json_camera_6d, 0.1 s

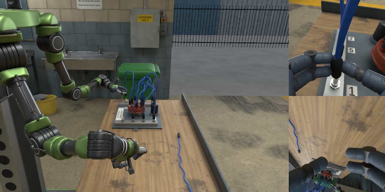R -55 253 846, 7 56 82, -93 33 -15, 26, tips 0 -22 129, 12 21 130, -12 21 131. L -145 -24 1782, 90 37 23, 9 36 -93, 10, tips 0 13 128, 12 -13 130, -12 -14 130. Base. Camera 750, 1 -93 -36
{"right": {"position": [-0.055, 0.253, 0.846], "rotation": [0.353, 0.760, -0.546, -0.933, 0.327, -0.148], "gripper": 0.026, "thumb": [0.000, -0.022, 0.129], "index": [0.012, 0.021, 0.130], "middle": [-0.012, 0.021, 0.131]}, "left": {"position": [-0.145, -0.024, 1.782], "rotation": [0.424, -0.857, -0.292, 0.088, 0.360, -0.929], "gripper": 0.010, "thumb": [0.000, 0.013, 0.128], "index": [0.012, -0.013, 0.130], "middle": [-0.012, -0.014, 0.130]}, "base": [0.000, 0.000, 0.000]}

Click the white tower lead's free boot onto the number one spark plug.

{"right": {"position": [-0.055, 0.253, 0.846], "rotation": [0.354, 0.760, -0.545, -0.933, 0.328, -0.148], "gripper": 0.026, "thumb": [0.000, -0.022, 0.129], "index": [0.012, 0.021, 0.130], "middle": [-0.012, 0.021, 0.130]}, "left": {"position": [-0.145, -0.022, 1.782], "rotation": [0.427, -0.852, -0.301, 0.088, 0.371, -0.924], "gripper": 0.000, "thumb": [0.000, -0.004, 0.118], "index": [0.012, 0.006, 0.116], "middle": [-0.012, 0.005, 0.115]}, "base": [0.000, 0.000, 0.000]}
